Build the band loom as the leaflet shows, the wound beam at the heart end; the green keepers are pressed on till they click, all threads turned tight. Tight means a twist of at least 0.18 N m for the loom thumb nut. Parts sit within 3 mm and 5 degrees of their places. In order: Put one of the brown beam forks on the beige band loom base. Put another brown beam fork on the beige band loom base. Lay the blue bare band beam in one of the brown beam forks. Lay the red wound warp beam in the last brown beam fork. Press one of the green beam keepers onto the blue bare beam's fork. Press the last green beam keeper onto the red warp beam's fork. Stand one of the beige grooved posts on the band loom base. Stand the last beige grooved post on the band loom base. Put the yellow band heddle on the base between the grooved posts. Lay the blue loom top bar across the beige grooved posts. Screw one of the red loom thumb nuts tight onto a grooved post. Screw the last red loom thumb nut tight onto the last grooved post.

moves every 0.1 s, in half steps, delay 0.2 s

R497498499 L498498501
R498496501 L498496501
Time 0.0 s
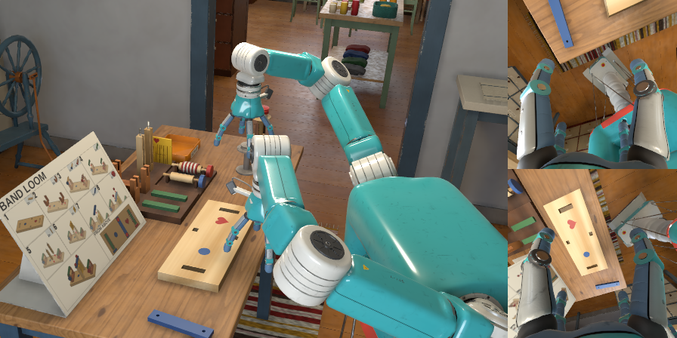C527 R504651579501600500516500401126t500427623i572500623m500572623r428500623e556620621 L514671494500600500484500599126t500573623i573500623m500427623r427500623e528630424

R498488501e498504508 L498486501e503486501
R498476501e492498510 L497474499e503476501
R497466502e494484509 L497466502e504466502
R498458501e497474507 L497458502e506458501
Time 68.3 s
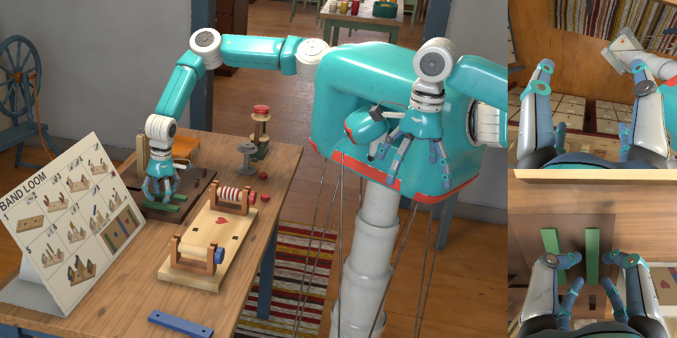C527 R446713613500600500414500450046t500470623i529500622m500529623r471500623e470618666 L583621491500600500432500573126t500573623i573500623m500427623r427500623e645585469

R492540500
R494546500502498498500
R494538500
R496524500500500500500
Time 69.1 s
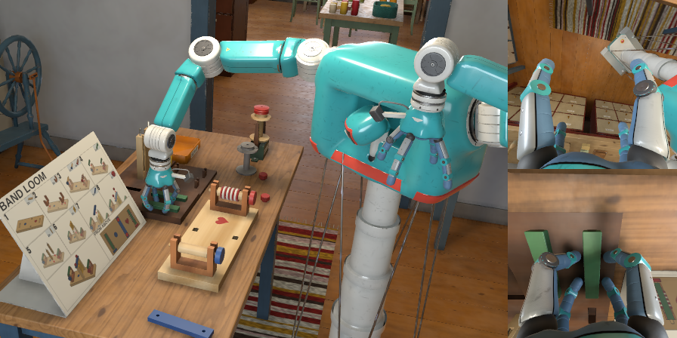C527 R445721613501600500414501449048t500469623i530500623m500530623r469500623e470623663 L583621491500600500432500573126t500573623i573500623m500427623r427500623e645585469

Rt500512500i489500500m500489500r512500500
Rt500510500i491500500m500491500r509500500
Rt500516493i477500490m500476490r524500490
Rt500529480i460500470m500460470r540500470
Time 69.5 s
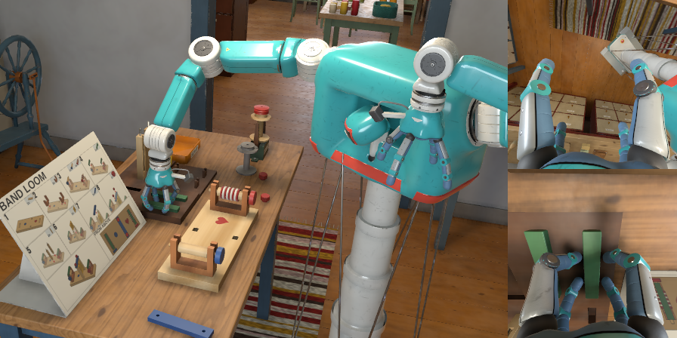C527 R445721613500600500414501449041t500473623i528500623m500528623r472500623e470623663 L583621491500600500432500573126t500573623i573500623m500427623r427500623e645586469

Rt500536469i455500454m500455453r546500453
Rt500535471
R496500500t500533473m500455454r544500456
R498492502t500532475i455500455r543500457
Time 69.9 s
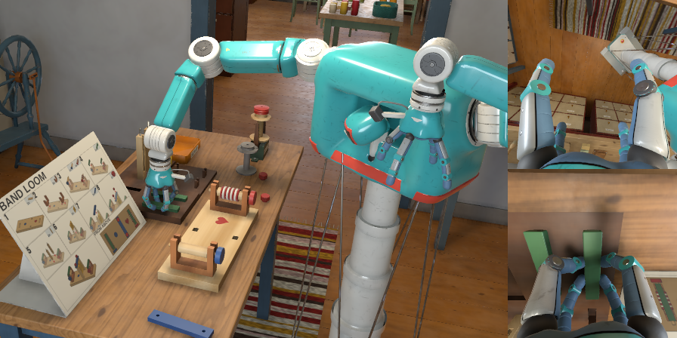C527 R445721613500600500414501449027t500480621i521500621m500521622r480500621e470623663 L583621491500600500432500573126t500573623i573500623m500427623r427500623e645586469

R496478502
R498466500
R506454492
R518450480e498462500
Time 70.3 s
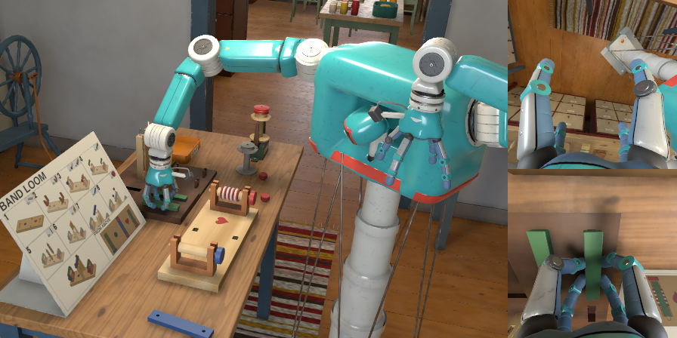C527 R445719613500600500414500449026t500481620i521500621m500521622r481500621e470622664 L582621491500600500432500573126t500573623i573500623m500427623r427500623e645586469

R535450459e494466484
R551456439e493474474
R558464427e489484458
R558472425e487492446
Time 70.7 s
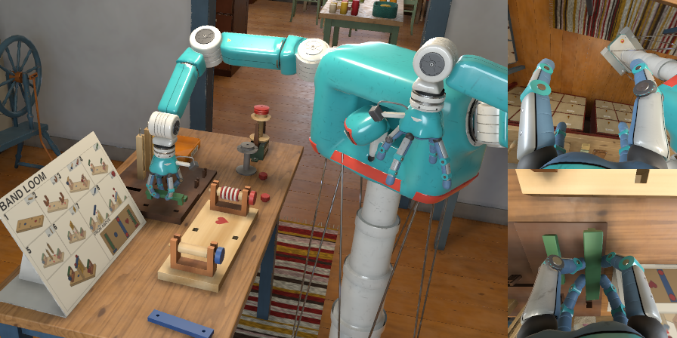C527 R450708608500600500414500449026t500481620i521500621m500521622r481500621e470615665 L583621492500600500432500573126t500573623i573500623m500427623r427500623e645586469

R556474421e487494436
R552474417
R546476413
R540476411500502500500
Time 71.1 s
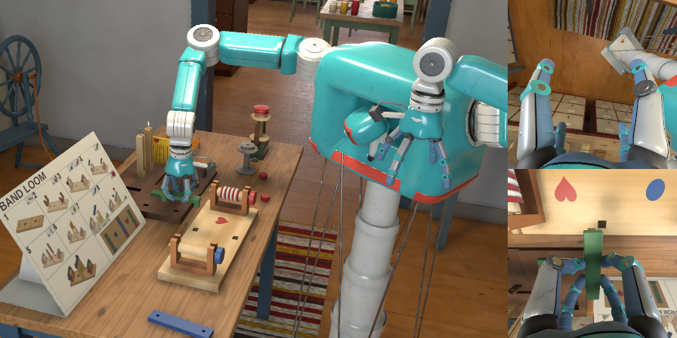C527 R463700592500600500414500449026t500481620i521500621m500521622r481500621e468613656 L583621491500600500432500573126t500573623i573500623m500427623r427500623e645586469

R530476409
R524476406
R518474404t500531476i455500453m501455453r543500458
R514474404498500500500e520492394
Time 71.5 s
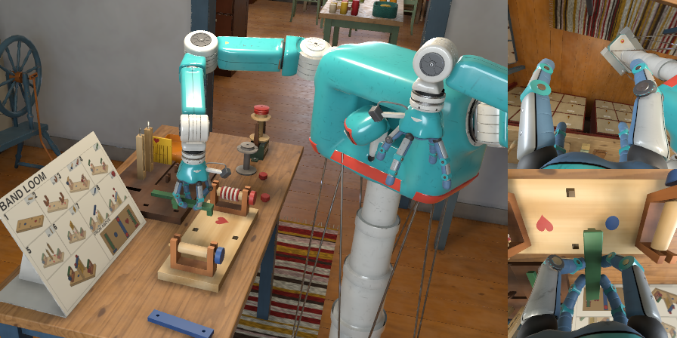C527 R472695572500600501413500450026t500481620i521500621m500521622r481500621e467614641 L583621491500600500432500573126t500573623i573500623m500427623r427500623e645585469

R508478408e526494399 Le526506501
R504480414
R501492436
R499498458
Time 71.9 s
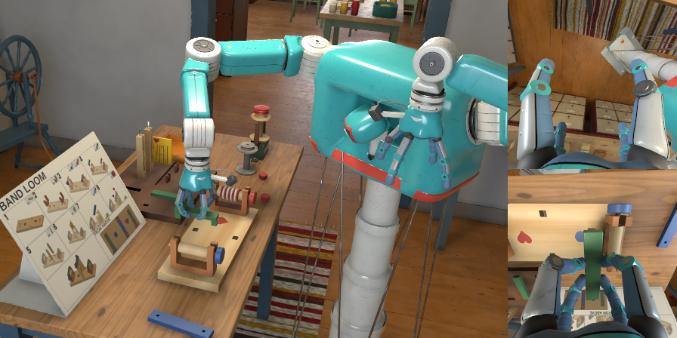C527 R476689551500600500413500450026t500481620i521500621m500521622r481500621e470614622 L582621491500600500432500573126t500573623i573500623m500427623r427500623e645585469

R498508482
R498512496
R498514502
R498512502
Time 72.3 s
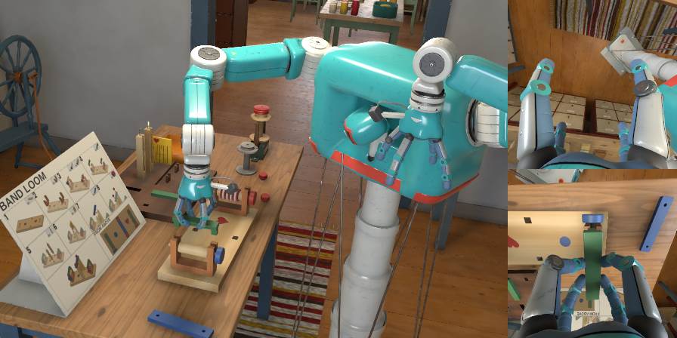C527 R476688541500600500413500450026t500481620i521500621m500521622r481500621e474615612 L582621491500600500432500573126t500573623i573500623m500427623r427500623e645585469

R496508500
R496506500
R498504502t500531477i455501453m501456453r543501459
R498504502i455501453m501456453r543501459
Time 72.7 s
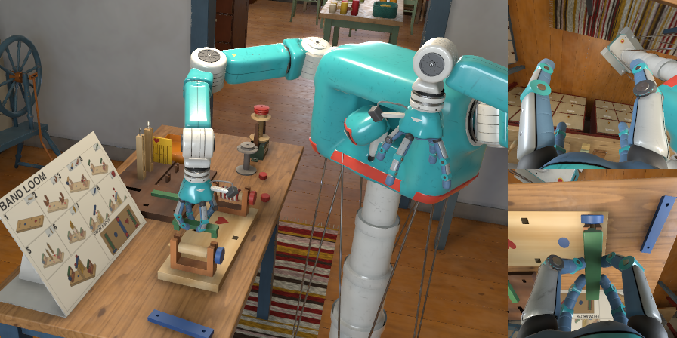C527 R476690541500600500413500450026t500481620i521500621m500521622r481500621e474617612 L582621491500600500432500573126t500573623i573500623m500427623r427500623e645586469

Ri455501453m501456453r543501459
Ri455501453m501456453r543501459
Ri456501453m501456453r543501459
Ri456501453m501456453r543501459
R498504502t500531478i456501453m501456453r543501459
R496512504498502498500i456501452m501456452r543501459
R494520504496502498500i456501452m501456452r543501459
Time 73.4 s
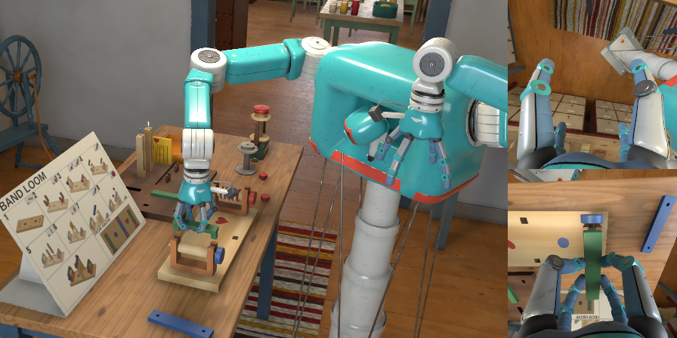C527 R476691541500600500413500450026t500481620i521500621m500521622r481500621e474617612 L582621491500600500432500573126t500573623i573500623m500427623r427500623e645586469

R492524504496500500500i456501452m501456452r543501459
R494522502i456501452m501456452r543501459
R498518500i456501452m501456452r543501459
R498516500i456501452m501456452r543501459
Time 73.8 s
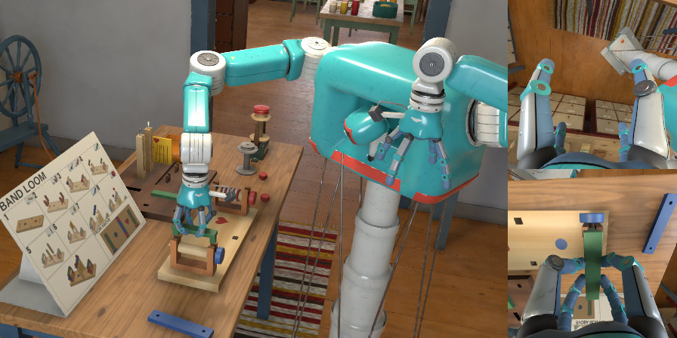C527 R476694541500600498413499451026t500481620i521500621m500521622r481500621e474619613 L582621491500600500432500573126t500573623i573500623m500427623r427500623e645586469

Ri456501452m501456452r542501460
Ri456501452m502456452r542501460
Ri456501452m502456453r542501461
Ri456501452m502456453r542501461
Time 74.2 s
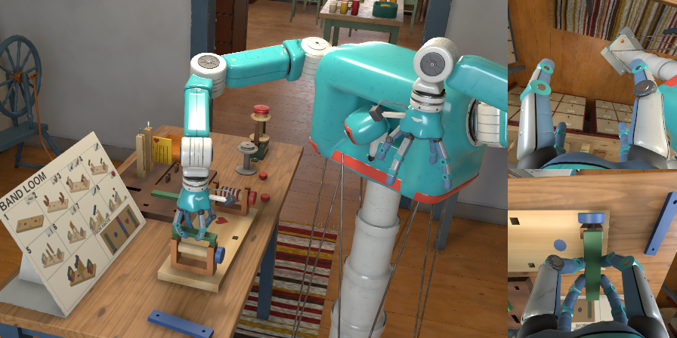C527 R476697541500600498413499451026t500481620i521500621m500520621r481500620e474621613 L583621491500600500432500573126t500573623i573500623m500427623r427500623e645586469

Ri456501452m502456453r542501461
Ri456501451m502456452r542501460
Ri456501451m502456452r542501461
R500500502t501531478i456501451m502456452r542501461
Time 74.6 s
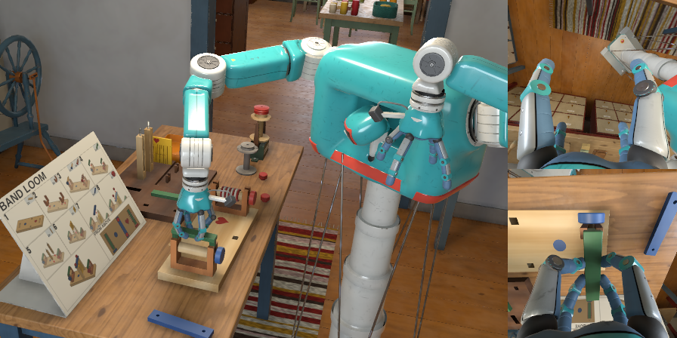C527 R476697541500600498413499451026t500481620i521500621m500520621r481500620e474621613 L583621491500600500432500573126t500573623i573500623m500427623r427500623e645586469

Ri456501451m502456452r542501461
Ri456501451m502456452r542501461
Ri456501451m502456452r542501461
Ri456501451m502456452r542501461
R498508500t501530478i456501451m502456452r542501461
R498520500i456501451m502456452r542501462
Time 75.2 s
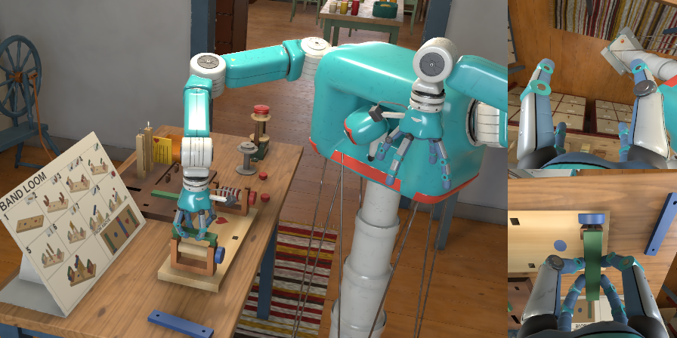C527 R476696541500600498413499451026t500481620i521500621m500520621r481500620e474620613 L582621491500600500432500573126t500573623i573500623m500427623r427500623e645586469

R498526502i456501451m502456452r542501462
R498526502t501530479i456501451m502456452r542501462
R498524502t501530479i456501451m502456452r542501462
R498530502t501530479i456501451m502456452r542501462
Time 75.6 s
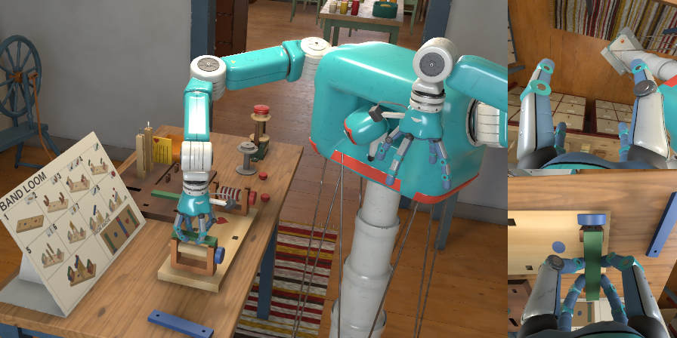C527 R476699541500600498413499451026t500481620i521500621m500520621r481500620e474622613 L582621491500600500432500573126t500573623i573500623m500427623r427500623e645586469

R498532502t501530479i456501451m502456452r542501462
R498530502t500533473i456500456m500456456r543500457
hold
hold
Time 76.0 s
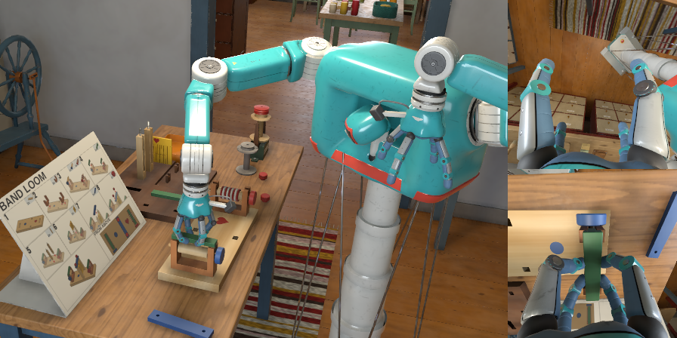C527 R476701541500600497413498451026t500481620i520500620m500520620r481500620e475624612 L583621492500600500432500573126t500573623i573500623m500427623r427500623e645585469

hold
R498516502t500519489i472500483m500472483r527500483
R498506502t500500501i499500500m500499500r501500500e506492484
R498504502t500499500i501500500m500501500r499500500
Rt500498500i502500500m500501500r499500500
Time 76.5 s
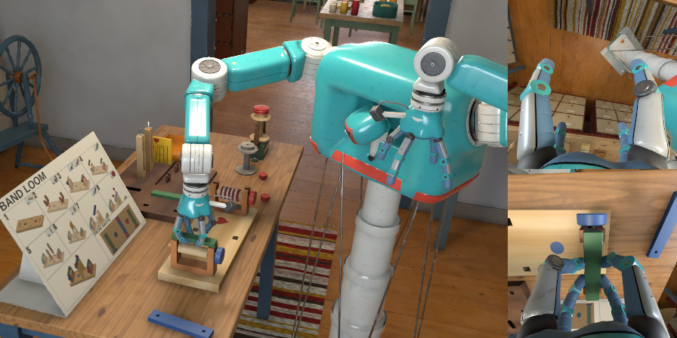C527 R476701541500600497413498450026t500481620i520500620m500520621r481500620e475623612 L583621492500600500432500573126t500573623i573500623m500427623r427500623e645586469

Rt500497500i502500500m500502500r498500500
R498504502t500497500i502500500m500502500r498500500
hold
R498500502t500499499i501500499m500501499
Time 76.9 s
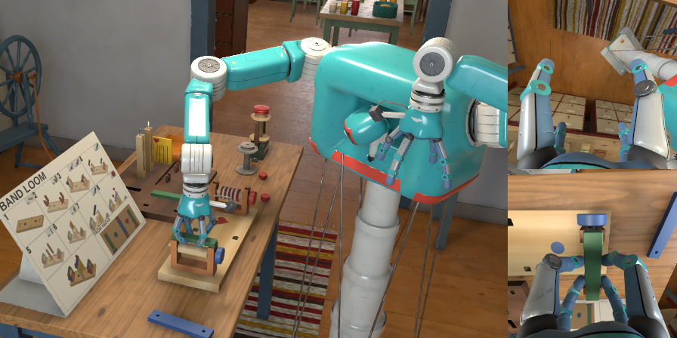C527 R476701541500600498413499450034t500477621i524500621m500524621r477500621e474622612 L583621491500600500432500573126t500573623i573500623m500427623r427500623e645586469

R498490502t500500499
R496478504t500501500
R492464518t500501500
R487456538i499500500m500499500
R479466568t500498501i502500501m500502501r497500501
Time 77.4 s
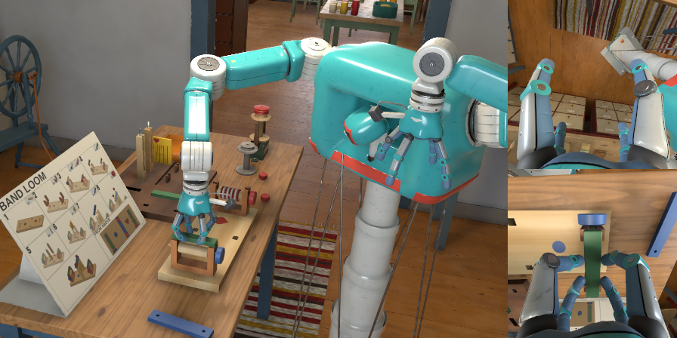C527 R476698541500600498413499451036t500476620i525500620m500525621r476500621e474621613 L582621491500600500432500573126t500573623i573500623m500427623r427500623e645586469

R470484591t500495502i504500502m500504502r495500501
R466504601t500495502r495500502e483478572
R466520601t500496502i504500502m500504502r496500502
R466532599502498498500t500497501r497500501
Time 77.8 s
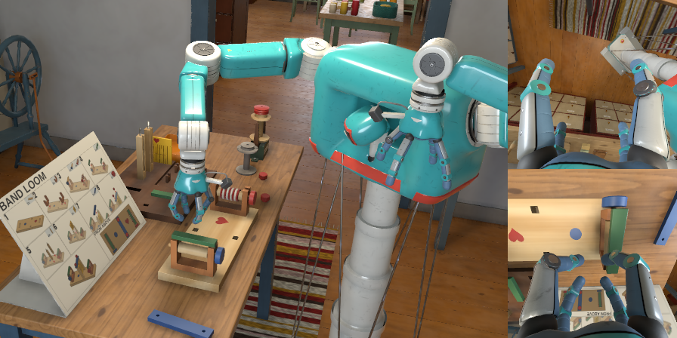C527 R472691555500600498413499451039t500474621i527500621m500527621r474500622e469615627 L582621491500600500432500573126t500573623i573500623m500427623r427500623e645586469

R468538599
R468536595502500500500
R470534591
R470534587
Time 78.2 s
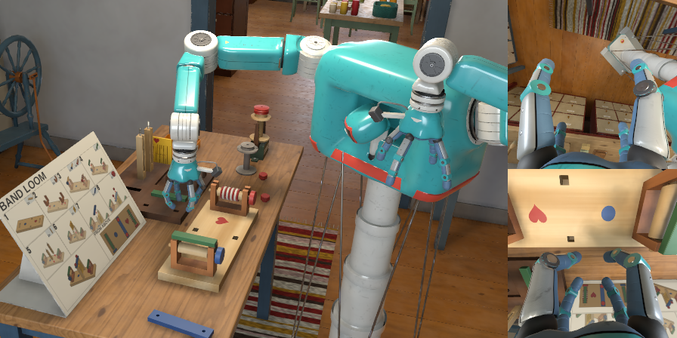C527 R465696577501600498414500450047t500470623i530500623m500530623r470500623e467614646 L583621491500600500432500573126t500573623i573500623m500427623r427500623e645585469

R470534583
R472532581
R472532579502498500500
R472532581
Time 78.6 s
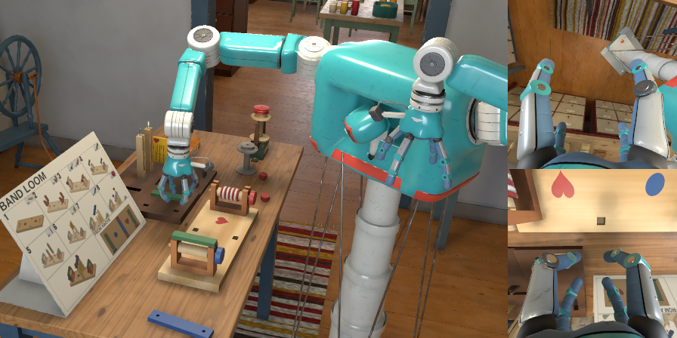C527 R460703596500600499413499450047t500469623i530500623m500530623r470500623e469614661 L583621491500600500432500573126t500573623i573500623m500427623r427500623e645585469

R470530579e509490534
R470530579
R472530575
R479526562
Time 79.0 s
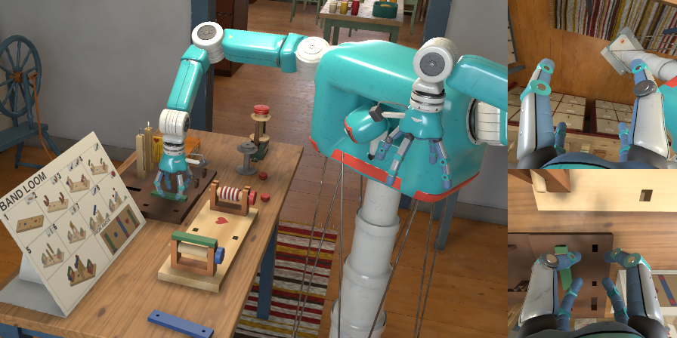C527 R454709614500600499414500449047t500469623i530500623m500530623r470500623e472614671 L583621491500600500432500573126t500573623i573500623m500427623r427500623e645585469

R483518544
R490510524
R494506510
R496506504
